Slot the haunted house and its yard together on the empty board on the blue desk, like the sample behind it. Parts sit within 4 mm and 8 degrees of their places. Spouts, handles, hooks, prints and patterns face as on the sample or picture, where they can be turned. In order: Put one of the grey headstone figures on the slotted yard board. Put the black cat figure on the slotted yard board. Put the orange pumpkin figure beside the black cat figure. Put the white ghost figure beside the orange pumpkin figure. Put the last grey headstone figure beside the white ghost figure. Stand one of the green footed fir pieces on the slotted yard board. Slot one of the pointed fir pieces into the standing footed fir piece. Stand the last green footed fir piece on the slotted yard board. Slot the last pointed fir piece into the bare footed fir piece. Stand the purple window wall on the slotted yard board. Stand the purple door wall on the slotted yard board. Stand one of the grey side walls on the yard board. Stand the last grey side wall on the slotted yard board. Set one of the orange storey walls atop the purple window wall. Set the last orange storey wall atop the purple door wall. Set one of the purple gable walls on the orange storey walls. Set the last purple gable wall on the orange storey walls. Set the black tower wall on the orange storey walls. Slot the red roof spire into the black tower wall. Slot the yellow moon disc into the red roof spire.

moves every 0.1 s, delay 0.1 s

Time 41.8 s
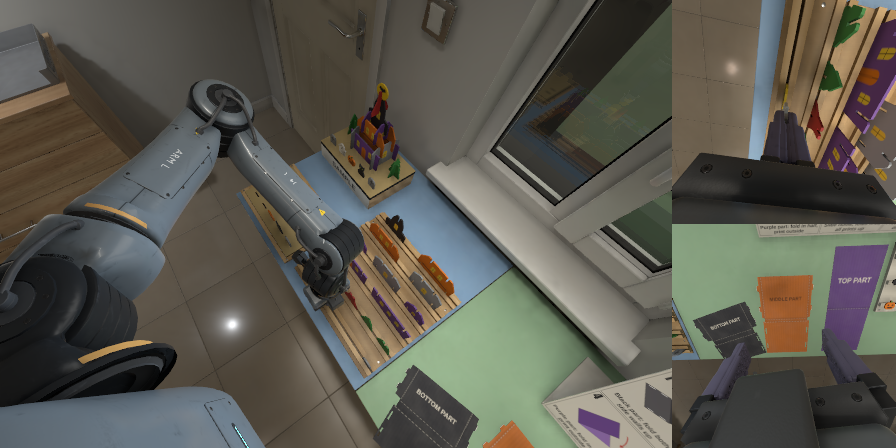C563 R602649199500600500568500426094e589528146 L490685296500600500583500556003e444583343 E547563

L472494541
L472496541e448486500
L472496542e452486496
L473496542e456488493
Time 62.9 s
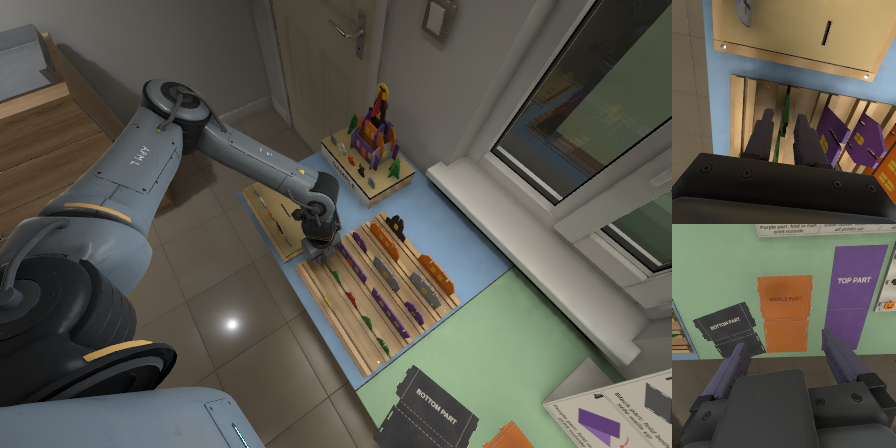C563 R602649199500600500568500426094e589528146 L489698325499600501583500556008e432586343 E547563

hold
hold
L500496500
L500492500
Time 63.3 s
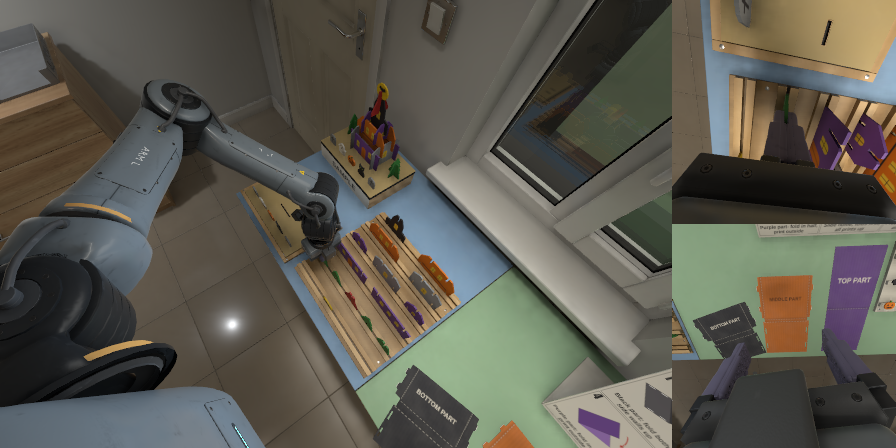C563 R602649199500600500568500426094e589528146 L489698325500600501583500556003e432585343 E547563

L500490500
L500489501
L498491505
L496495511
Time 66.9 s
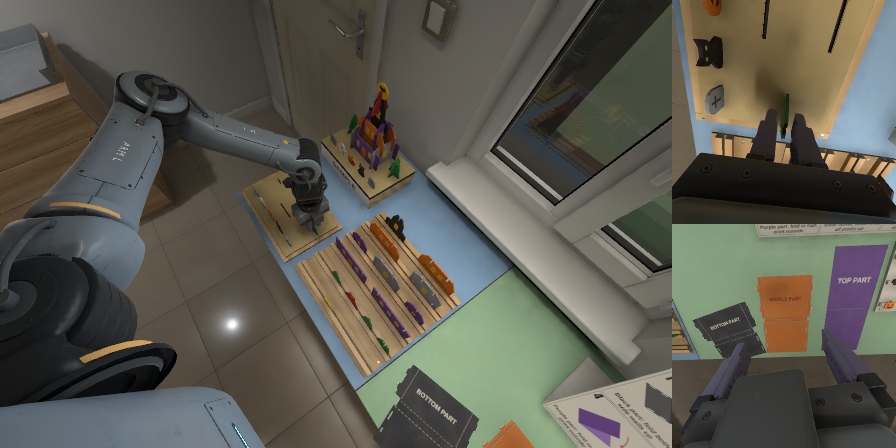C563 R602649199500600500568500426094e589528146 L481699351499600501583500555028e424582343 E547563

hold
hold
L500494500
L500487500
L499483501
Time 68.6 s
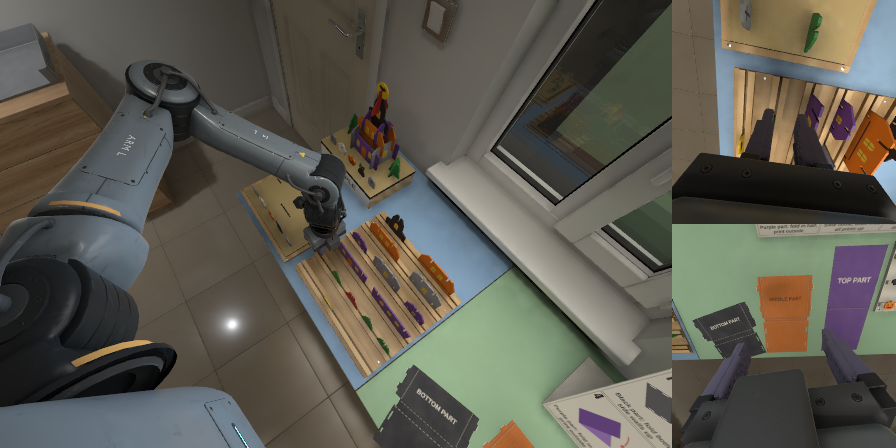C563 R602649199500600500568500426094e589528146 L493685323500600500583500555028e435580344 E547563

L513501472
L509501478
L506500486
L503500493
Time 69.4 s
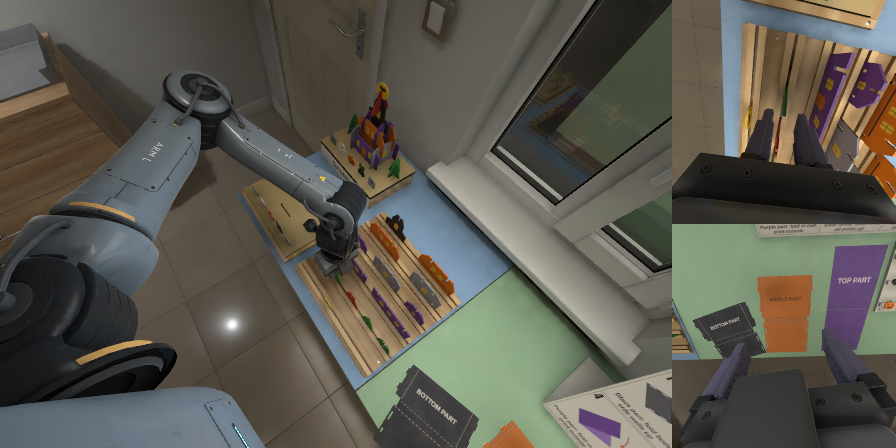C563 R602649199500600500568500426094e589528146 L499685311500600500583500555028e443582343 E547563

L500511500
L500514500500499499500
L500514500
L500513500500500500500e504503499
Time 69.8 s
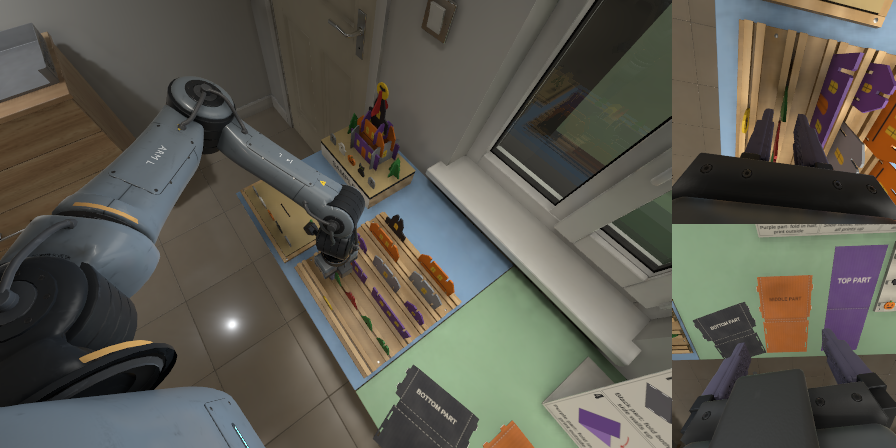C563 R602649199500600500568500426094e589528146 L499691311500600500583500556028e443585343 E547563

L500510500500500500472
L501506500
L500504500
hold
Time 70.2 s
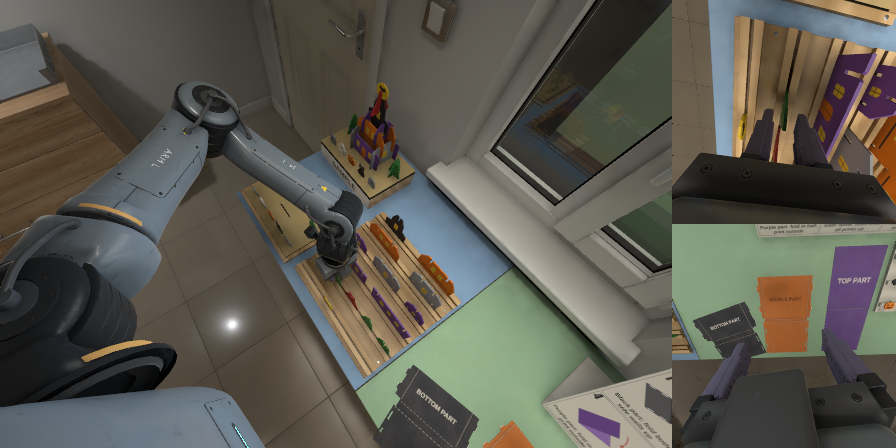C563 R602649199500600500568500426094e589528146 L499694311500600500583500556028e444586342 E547563

L500500500
hold
hold
hold
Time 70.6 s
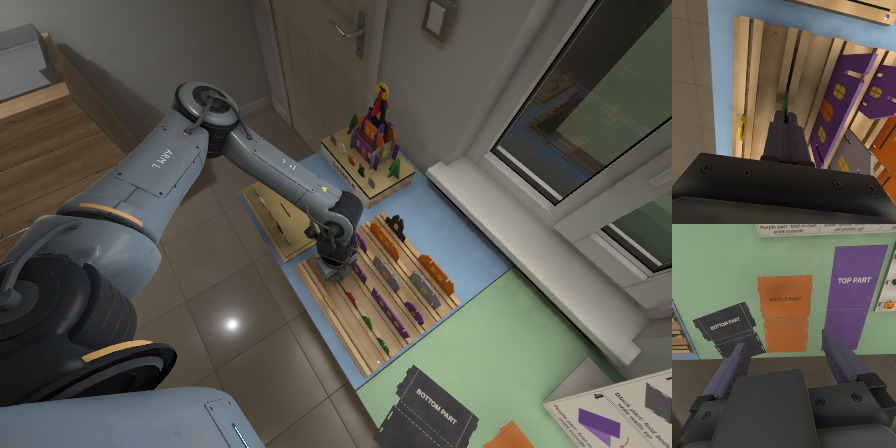C563 R602649199500600500568500426094e589528146 L499694311500600500583500556003e444586343 E547563

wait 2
L500497500
L500493500
L500490500
L500488501
L499488503500495500500
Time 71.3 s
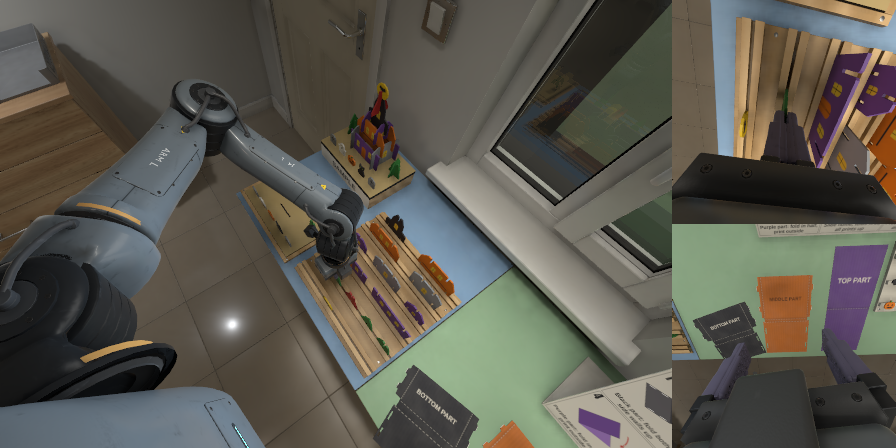C563 R602649199500600500568500426094e589528146 L499691311500600500583499556003e443584343 E547563

L497489506500490500500
L495491510500486500500
L494491513500484500500
L493491516500483500500
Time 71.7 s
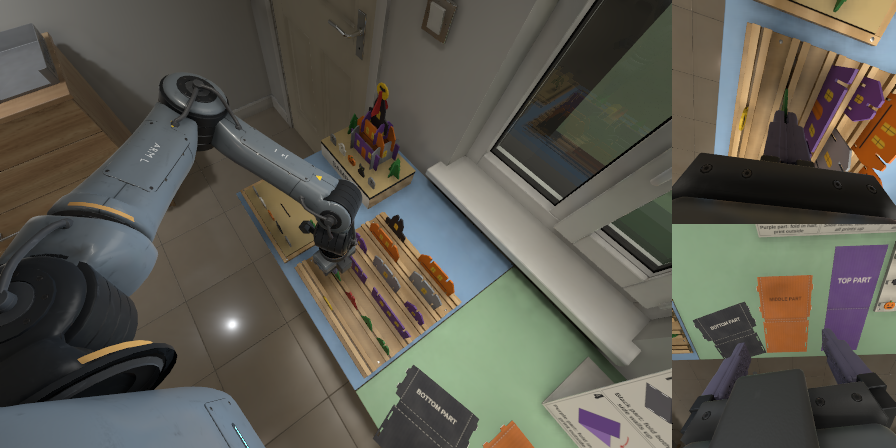C563 R602649199500600500568500426094e589528146 L497686315501600500570499572003e438582344 E547563

L493492517500482500500
L492493517500482500500
L492494517500482500500
L492494518500482500500
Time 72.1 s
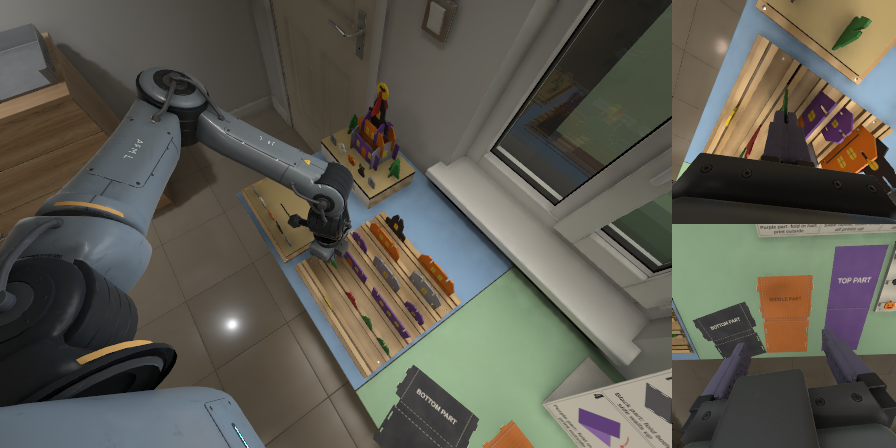C563 R602649199500600500568500426094e589528146 L494683322501600500550499586003e431581344 E547563

L492494517500482501500e488492501
L492494517500482500500
L493494517500483500500
L492495517500483500500
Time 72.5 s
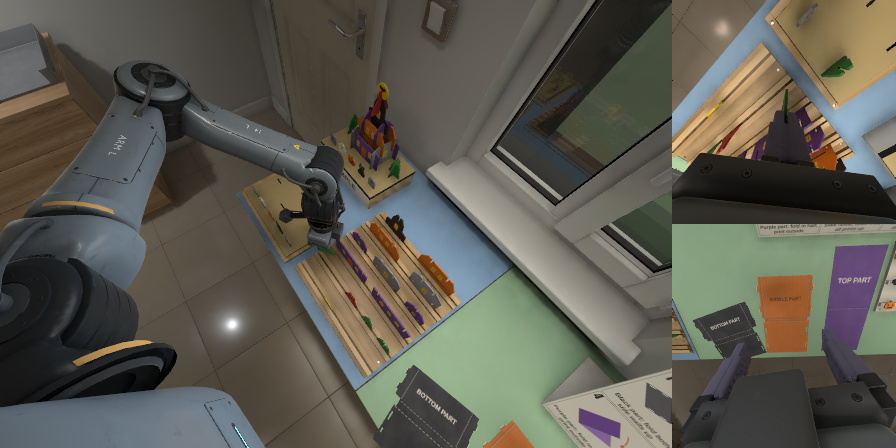C563 R602649199500600500568500426094e589528146 L490680329500600500524499597003e425578344 E547563

L493495517500482500500
L492495517500482500500
L492496517500482500500
L492497517500482500500
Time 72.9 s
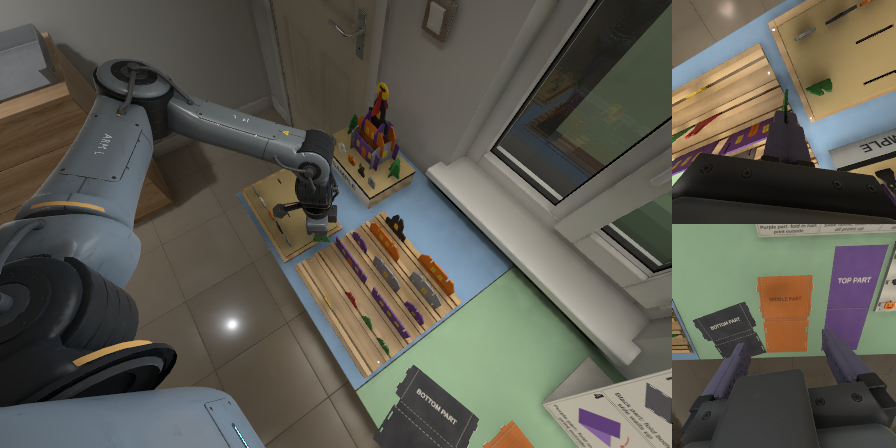C563 R602649199500600500568500426094e589528146 L487678337500600500497500600003e420577343 E547563

L493497518500483500500
L492497518500483500500
L492498517500482500500
L493499516500482500500
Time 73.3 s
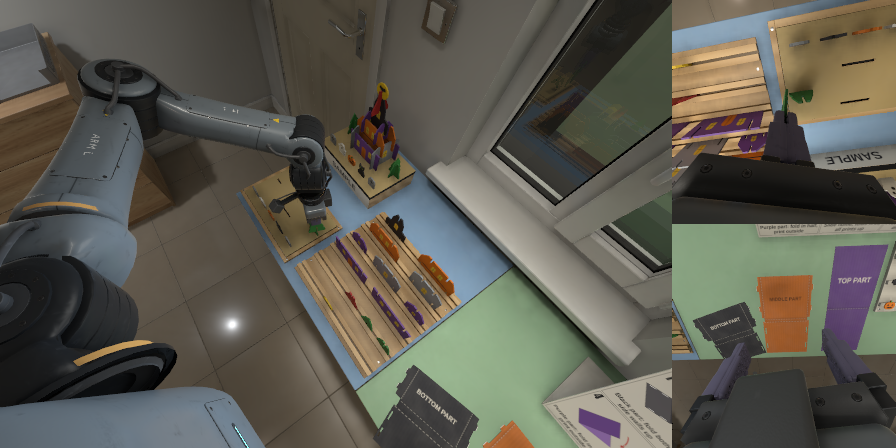C563 R602649199500600500568500426094e589528146 L483676345500600500470500595003e416577343 E547563

L494499514500483500500
L495499511500485500500
L497500507500489500500e499497500
L499500504500494500500
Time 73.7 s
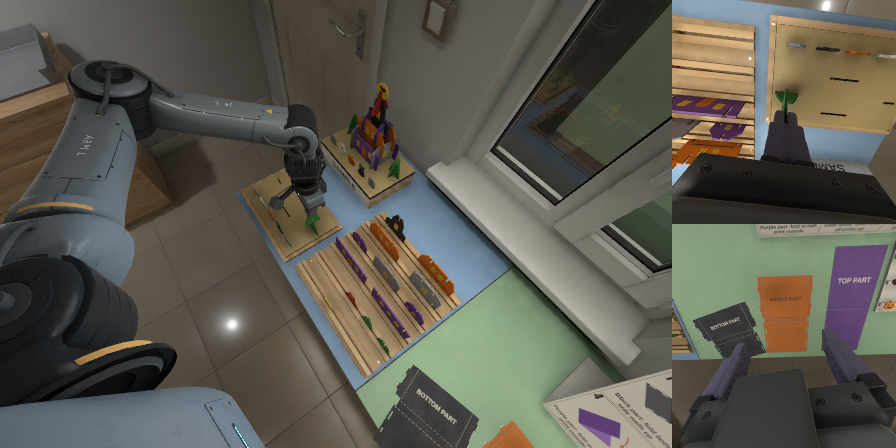C563 R602649199500600500568500426094e589528146 L481676351500600500447500585003e415576342 E547563

hold
hold
hold
L500501500
L500503499
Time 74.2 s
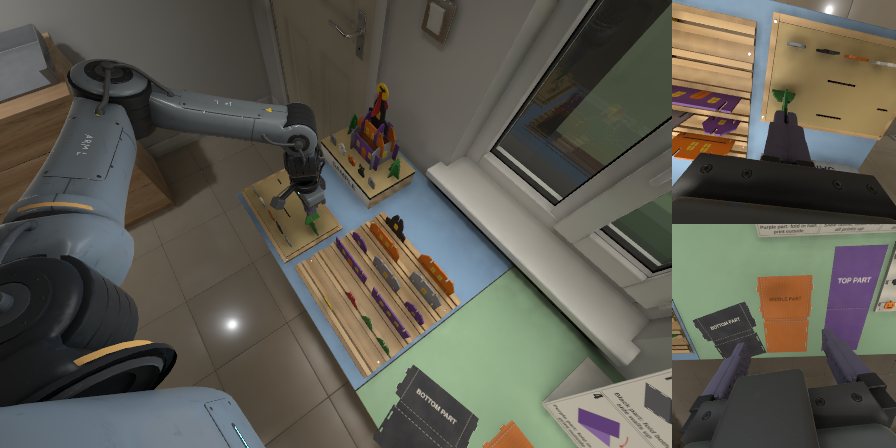C563 R602649199500600500568500426094e589528146 L481676351500600500444500583003e415577342 E547563

L500505499501500500500
L500506499
L500505499
L500505500
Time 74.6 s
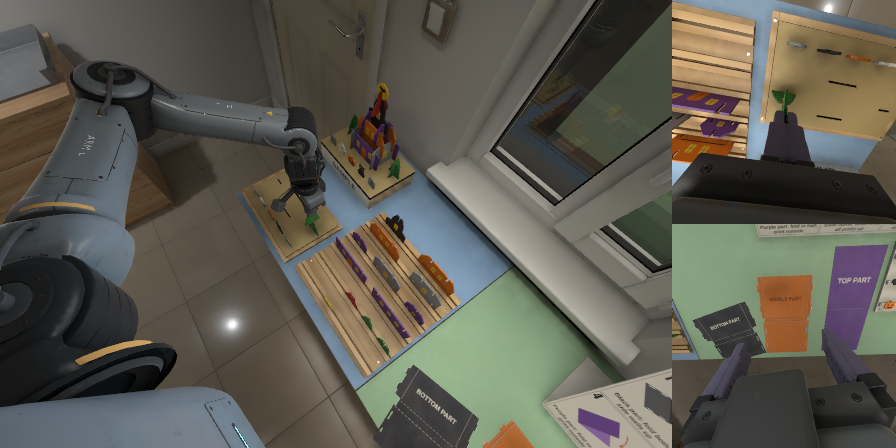C563 R602649199500600500568500426094e589528146 L481679351500600501444499583003e415577342 E547563

L500506500
L500506500
L500506500
L499506500
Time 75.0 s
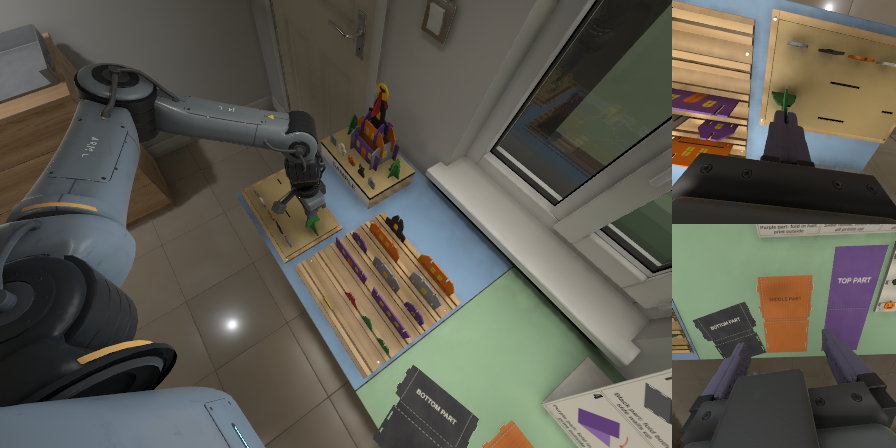C563 R602649199500600500568500426094e589528146 L481681351500600501444499583003e416578342 E547563

L499506500
L500507499
L500507499
L499507500
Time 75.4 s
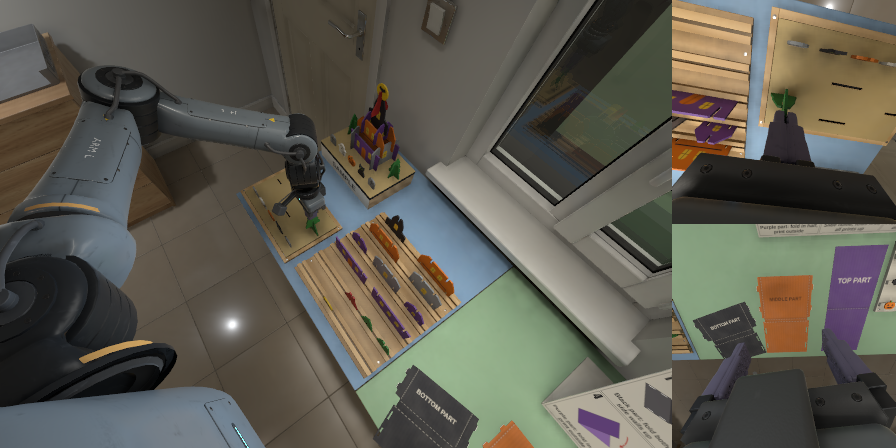C563 R602649199500600500568500426094e589528146 L481683351500600501444499583003e416579342 E547563

L499507500
L499506500
L500506499
L500507499
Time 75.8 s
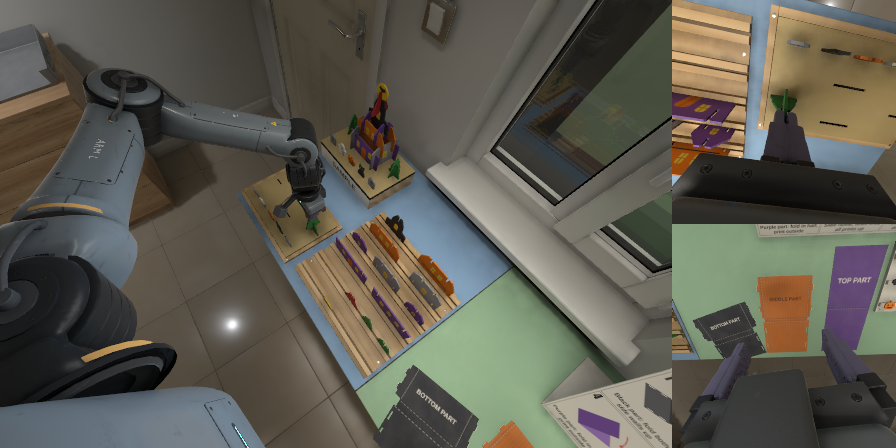C563 R602649199500600500568500426094e589528146 L481686351500600501444500583003e417580342 E547563

L499507499
L499507499
L499507500
L500507500
